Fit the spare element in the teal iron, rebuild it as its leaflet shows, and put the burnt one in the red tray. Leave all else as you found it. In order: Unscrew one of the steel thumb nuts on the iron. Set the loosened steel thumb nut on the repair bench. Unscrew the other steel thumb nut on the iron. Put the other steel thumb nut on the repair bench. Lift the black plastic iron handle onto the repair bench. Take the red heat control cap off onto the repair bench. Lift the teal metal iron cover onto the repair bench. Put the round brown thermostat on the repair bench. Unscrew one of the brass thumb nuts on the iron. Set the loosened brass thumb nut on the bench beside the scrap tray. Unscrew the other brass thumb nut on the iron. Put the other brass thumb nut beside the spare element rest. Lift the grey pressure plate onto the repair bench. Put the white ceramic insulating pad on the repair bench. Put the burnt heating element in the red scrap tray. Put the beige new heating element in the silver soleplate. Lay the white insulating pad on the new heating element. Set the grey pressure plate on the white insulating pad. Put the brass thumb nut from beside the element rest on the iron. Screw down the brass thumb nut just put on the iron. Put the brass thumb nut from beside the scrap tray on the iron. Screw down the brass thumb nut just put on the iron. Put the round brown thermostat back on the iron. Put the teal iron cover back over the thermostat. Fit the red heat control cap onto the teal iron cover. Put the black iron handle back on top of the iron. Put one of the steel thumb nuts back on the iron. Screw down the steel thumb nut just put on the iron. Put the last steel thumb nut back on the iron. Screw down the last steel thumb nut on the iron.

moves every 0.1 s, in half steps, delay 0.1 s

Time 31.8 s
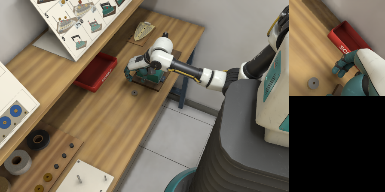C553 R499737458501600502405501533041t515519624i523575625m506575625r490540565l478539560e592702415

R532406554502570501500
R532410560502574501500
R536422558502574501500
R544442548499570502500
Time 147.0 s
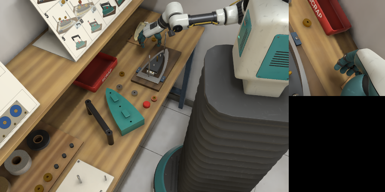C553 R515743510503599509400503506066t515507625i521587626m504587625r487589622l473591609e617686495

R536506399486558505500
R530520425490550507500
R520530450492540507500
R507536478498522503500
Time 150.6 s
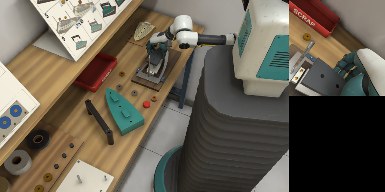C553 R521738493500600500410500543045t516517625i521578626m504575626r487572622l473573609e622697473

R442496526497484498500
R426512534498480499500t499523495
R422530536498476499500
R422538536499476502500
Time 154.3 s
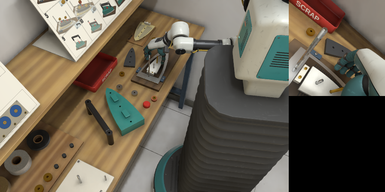C553 R521749493500600500410500544063t515508625i521585625m504585626r487586622l472588609e621699467

hold
hold
hold
hold
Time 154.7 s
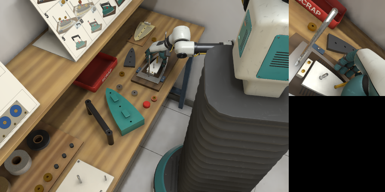C553 R521752493500600500410500544063t515508625i521585625m504585626r487586622l472588609e621699466

Rt500511500i500488500m500488500r500488500l500488500
R497498500
Rt500511500i500488500m500487500r500488500l500490499
R498498499t500510500i500488500m500487500r500487500l500490500
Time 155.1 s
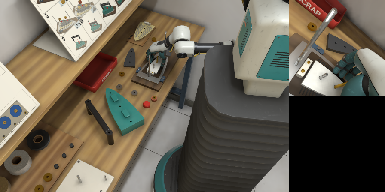C553 R521752493500600500410500544043t515517625i521575625m504575626r487575622l473576609e621699466

Rt500510500i500488500m500487500r500487500l500488500
Rt500511500i500488500m500494500r500492500l500488500
R501502498500500500500t500509500i500498500m500498499r500494499l500494500
Rt501509498i500494498m500495498l500497500
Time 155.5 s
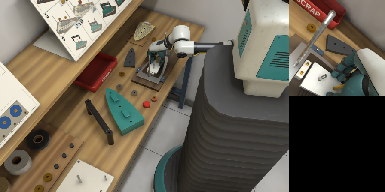C553 R520751493500600500410500544028t515524626i521566627m504567627r487562622l472563609e621699467

Rt502517494i500490496m500493497
Rt502523491i500486495m501490496
hold
Rt502524493
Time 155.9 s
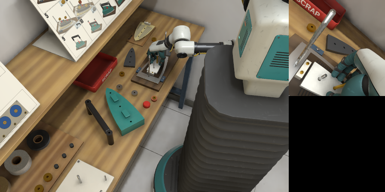C553 R521752493499600500410499544029t515524624i521567626m504567626r487560621l472562609e621699467

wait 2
R500500497
R498498499
hold
R500496497
R500494497
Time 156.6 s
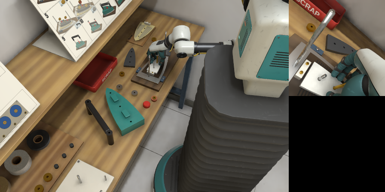C553 R521752493500600500410500544029t515524625i522567626m504568626r487560621l472562609e621699467

R500492497
R500490497
R500490497
hold
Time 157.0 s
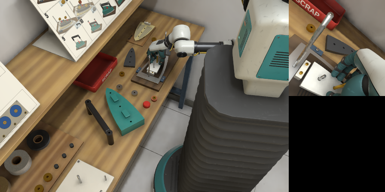C553 R521750493500600500410500544029t515524625i522567626m504568626r487560621l472562609e621698467

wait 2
R500496500
R500494500502500501500
R501492498
R500488497500502503500
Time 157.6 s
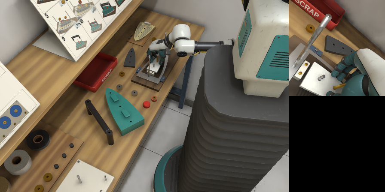C553 R521750493499600501410499544029t515524625i522567626m504568626r487560621l472562609e622698467

R500480497
R498476499500500500500
R498480499
hold
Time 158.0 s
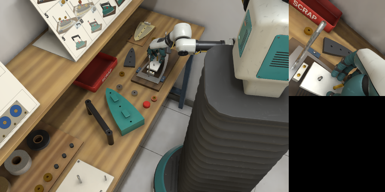C553 R521747493499600501411498545029t514524625i522567626m504568626r487560621l472562609e622698469

hold
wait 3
R497498498
hold
hold
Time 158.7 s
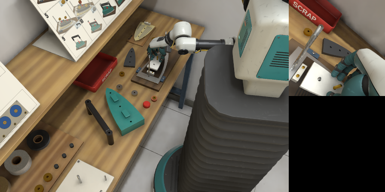C553 R521746493499600501410499544029t514524625i522567626m504568626r487560621l472562609e622698469

hold
R498496499500502500500
hold
R497494498501502498500
R497492498501502498500
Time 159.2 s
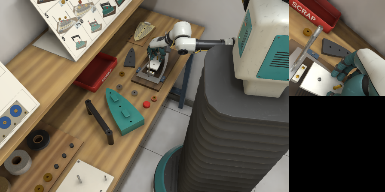C553 R520746493499600501411499545029t514524625i522567626m504568626r487560621l472562609e622698468

R497484498
R500476497
R500470497
R498468499
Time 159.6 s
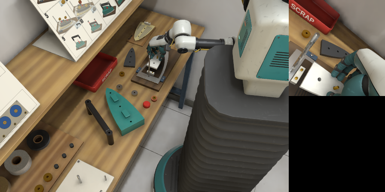C553 R520742493499600501411499546029t514524625i522567626m504568626r487560621l472562609e622698469

R498466499
R498468499
R500480497
hold
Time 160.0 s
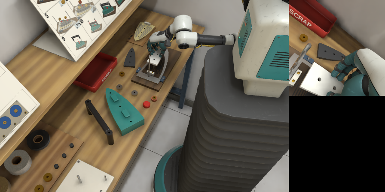C553 R520737493499600501411499546029t514524625i522567626m504568626r487560621l472562609e622697471

hold
hold
R487492523500506500500
R478488551500514500500
R478492579500522500500
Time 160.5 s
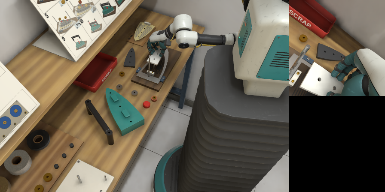C553 R519736496499600501412499548029t514524625i522567626m504568626r487560621l472562609e620696477

R485500589500528500500
R497506593500534500500
R508510592501536498500
R518514589501536498500
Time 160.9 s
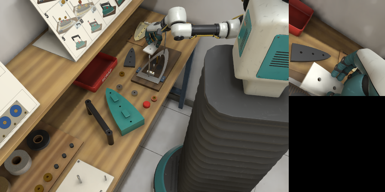C553 R517737512500600500422499562029t514524625i522567626m504568626r487560621l472562609e617691488

R526518588503536500500
R535520587503534500500
R542520587502532501500
R546520588502532501500
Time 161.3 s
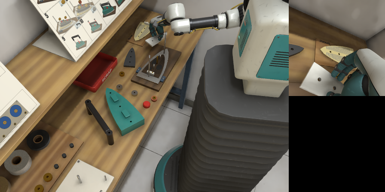C553 R523741532500600501441499581029t514524625i522567626m504568626r487560621l472562609e618681501

R547520586502532501500
R549520585501532498500
R547520584501532498500
R547520584500532500500
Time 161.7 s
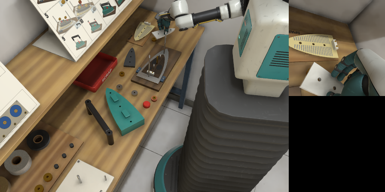C553 R533746550500600501461499592029t514524625i522567626m504568626r487560621l472562609e619675507

R547520584502534501500
R547520581503534500500
R544522574503532500500
R533522553503528500500
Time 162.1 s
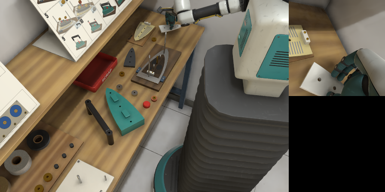C553 R543751567500600502483499599029t514524625i522567626m504568626r487560621l472562609e616674509

R518522529503522500500
R507526510501512498500
R502530501
R500520497
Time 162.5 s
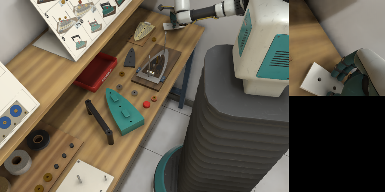C553 R547756573501600502496498600029t514524625i522567626m504568626r487560621l472562609e611679505

hold
hold
hold
hold
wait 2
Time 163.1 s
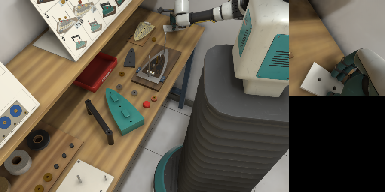C553 R546758573501600502495498600029t514524625i522567626m504568626r487560621l472562609e611680504

hold
Rt503521494i499489497m500492497r500501501l500501500
Rt502509498i499498499m500500499r500509501l500509501
Rt501495500i499509500m500509499r501513500l499514501
Rt501490500i500512500m500511499r500517500l500514500
Rt500488500i500512499m500511499r500513500l501512499
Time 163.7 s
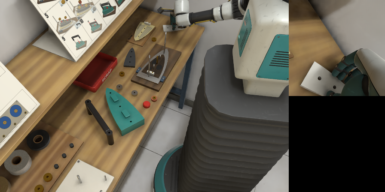C553 R547758573501600502495498600038t515521624i521574626m504575625r488572622l472575610e611680504

Rt500493500i500506500m500505500
hold
hold
R501490498i500499500
R501480498
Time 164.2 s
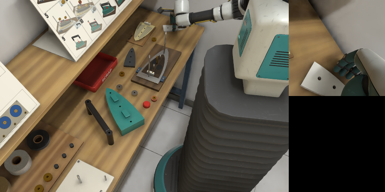C553 R547758573501600502495498600051t515514624i521580626m504580625r487580622l473582609e611680505

R498478499
R498486499
R500496497500502500500
hold
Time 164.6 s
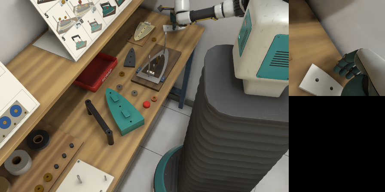C553 R547756573501600502495498600051t515514624i521579626m504580625r487580622l473582609e612678506

hold
R484490475498492499500t500494500i500506500m500506500r500506500l500506500
R466484449498484496500t500486500i500514500m500514500r500514500l500510499
R448476423495476494500
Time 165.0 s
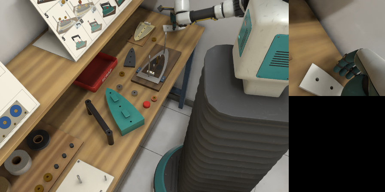C553 R545755570501600502493498600056t515512624i521582626m504583625r487583622l473586609e613678505

R440474407493470492500l500505498
R435470400493468492500l500504499
R434472399493466492500
R434472399492466491500l500502500
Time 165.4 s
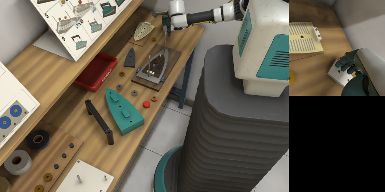C553 R533750552506600499473503596078t515500624i521593626m504593625r487594622l472593607e611683501

R436472396492466491500l500501500
R442472395493466492500
R451474392494464495500
R466478386494458495500
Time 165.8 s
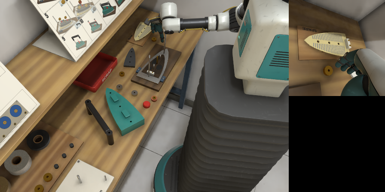C553 R523746534512599496454509589078t515500624i521593626m504593625r487594622l472595607e607690493

R482482381496454499500
R501496380496450505500
R516514384499448512500
R525534398499448517500
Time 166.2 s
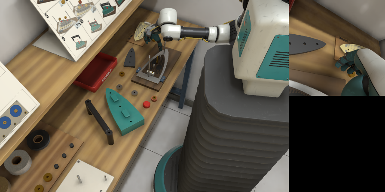C553 R518743508512599498426511567078t515500624i521593626m504593625r487594622l472595607e612698477

R523544420500454523500
R516548452498468519500
R507542480498486509500
R501526496
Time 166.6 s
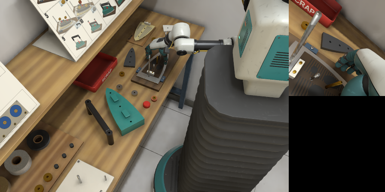C553 R522752495500600501410500544078t515500624i521593626m504593625r487594622l472595607e622698468

hold
hold
R498500499500500500500
hold
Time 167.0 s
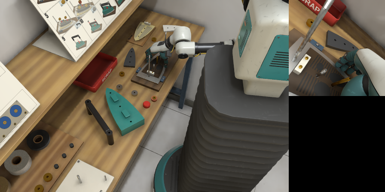C553 R522754495500600500410500544078t515500624i521593626m504593625r487594622l472595607e622698468

hold
R500496497500500500500t500512500i500489500m500488500r500489500l500489502
R500494497
Rt500512500i500490500m500488500r500489499l500489501
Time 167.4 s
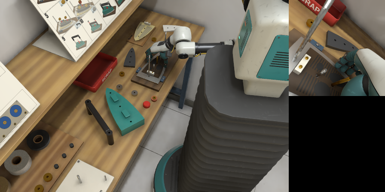C553 R522754494500600500410499544062t515508624i521586626m504584625r487586622l472586609e622698468

Rt500511500i500504500m500488500r500488499l500488500
Rt500510500m499500500r500488500l500488500
R501498498t500499500i500499500m500499500r500497500l500499500
Rt501508499i500491499m500497498
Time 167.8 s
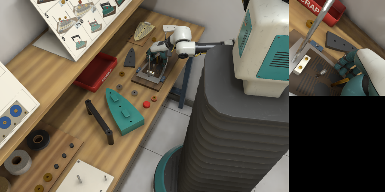C553 R522754494500600500410500544057t515514625i521588626m504584626r487574622l472574609e623698468

Rt501516497i500486499m501493498
Rt502523495i500486498m500491498
Rt502523496i500486499
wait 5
R497500498
hold
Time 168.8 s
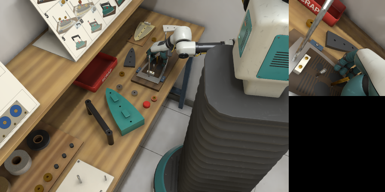C553 R522754495500600500410500544055t515514624i521584625m504583625r487577621l472579609e623698468

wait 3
R498498499
R498496499
hold
R498494499
R498492499
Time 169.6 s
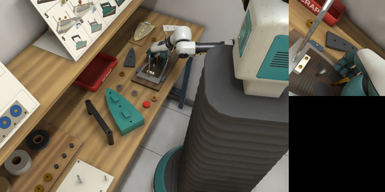C553 R522754494500600500410500544055t515514624i521584625m504583625r487577621l472579609e622698468

R498490499
R498490499
R498492499
hold
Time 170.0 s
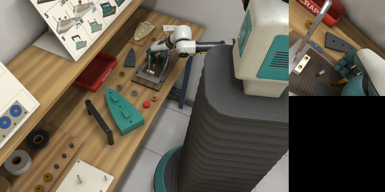C553 R522752495500600500410500544055t515514624i521584625m504583625r487577621l472579609e623697469

hold
hold
R498494499500500503500
R498492499
R498484499
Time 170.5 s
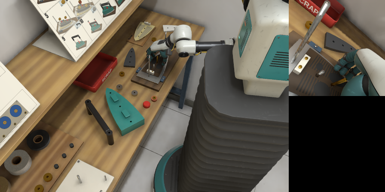C553 R522752495499600500410499544055t515514624i521584625m504583625r487577621l472579609e623697469

R498478496
R498480496
hold
R498496499
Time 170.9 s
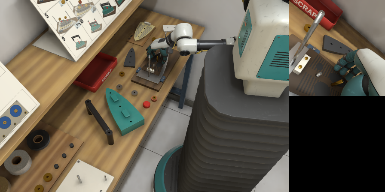C553 R522749494498600500410498544055t515514624i521584626m504583625r487577621l472579609e624697470

hold
hold
R498492499
R498486499500502500500
R498478499
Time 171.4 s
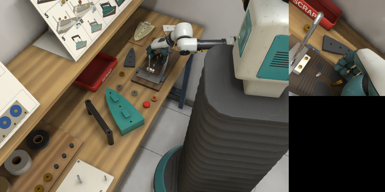C553 R522748495498600500410498544055t515514624i521584626m504583625r487577621l472579609e624697471

R498472499
R498468499
R498468499
R498468499
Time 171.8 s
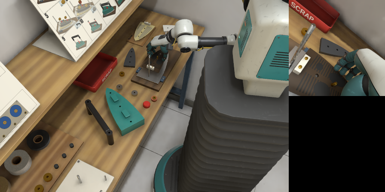C553 R522743495498600500410498545055t515514624i521584626m504583625r487577621l472579609e624695473

R498470496
R498480496
hold
R498496499
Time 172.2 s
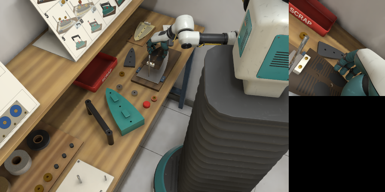C553 R522738495498600500410498544055t515514624i521584626m504583625r487577621l472579609e624695475

hold
hold
R476494512500496497500
R451492525500494497500
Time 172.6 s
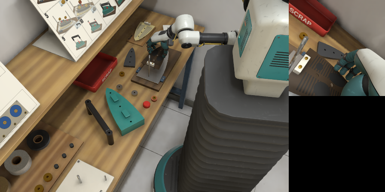C553 R521738495499600500410499544055t515514624i521584626m504583625r487577621l472579609e623695476

R427494527500494500500
R418502518500496500500
R409508504
R403514489502498501500
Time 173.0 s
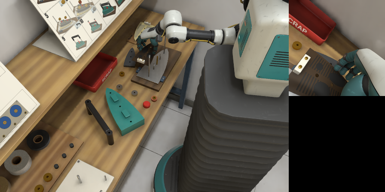C553 R508738500499600500409500541055t515514624i521584626m504583625r487577621l472579609e612697478

R404518477
R406520471
R405520470
R405520470
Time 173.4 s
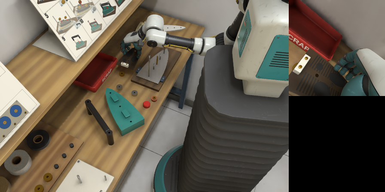C553 R486743495499600500409499540055t515514624i521584626m504583625r487577621l472579609e586703464

R405518470
R406514471500500503500
R409508471
R412506473500502503500
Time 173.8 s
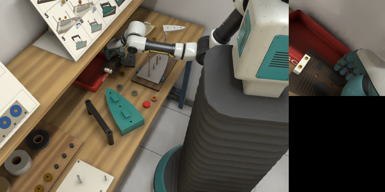C553 R467747490499600500408499540055t515514624i521584626m504583625r487577621l472579609e567699457

R412502473
R414500475500502500500
R424498477
R439498481500502500500
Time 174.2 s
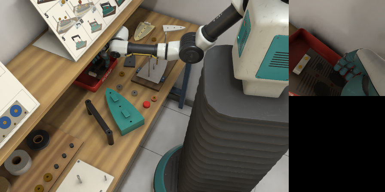C553 R450748485499600500409499541055t515514624i521584626m504583625r487577621l472579609e549690453

R466498489502502501500
hold
hold
hold
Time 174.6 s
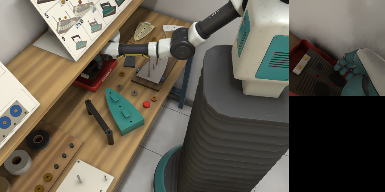C553 R445748484499600500409499542055t515514624i521584626m504583625r487577621l472579609e544687453

hold
hold
R502494497
hold
R504494498
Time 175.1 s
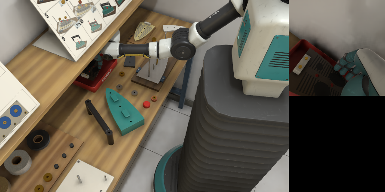C553 R445748484499600500409499542055t515514624i521584626m504583625r487577621l472579609e544687453

hold
hold
hold
R504508498500502500500
R505518496500504500500
